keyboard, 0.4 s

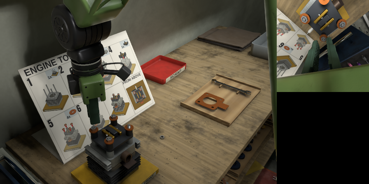R -112 414 523, 0 100 0, 34 0 -94, 19. Base. Camera 614, -1 54 84, 100 1 0

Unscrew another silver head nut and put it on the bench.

> a3 f6 s3 e2
